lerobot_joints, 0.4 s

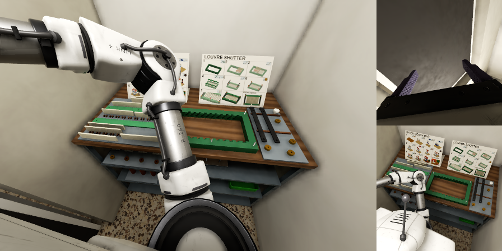R joints -24 120 -55 109 55 -16 73, 79 501 1407, -67 71 23, -72 -69 2, 110. Torso joints 549. Base. Camera 249 18 1342, 68 16 -72, 22 -97 0
{"j1.pos": -24.3, "j2.pos": 119.5, "j3.pos": -55.4, "j4.pos": 109.2, "j5.pos": 55.5, "j6.pos": -16.1, "j7.pos": 72.6, "grip.pos": 100, "t1.pos": 548.8, "forward.pos": 0.0, "left.pos": 0.0, "turn_left.pos": 0.0}

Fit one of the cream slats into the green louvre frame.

{"j1.pos": -24.2, "j2.pos": 119.8, "j3.pos": -55.4, "j4.pos": 109.2, "j5.pos": 56.3, "j6.pos": -17.2, "j7.pos": 73.4, "grip.pos": 100, "t1.pos": 548.8, "forward.pos": 0.0, "left.pos": 0.0, "turn_left.pos": 0.0}
